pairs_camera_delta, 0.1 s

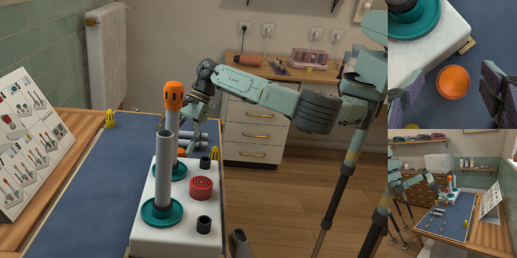R -45 48 1010, -40 92 5, -74 -36 56, 72. Base. Camera 603, 8 -89 -46

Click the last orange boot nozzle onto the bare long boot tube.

position x=-3 y=+28 z=+15 grip=-1 | base forward=+0 left=+0 turn_left=+0.0
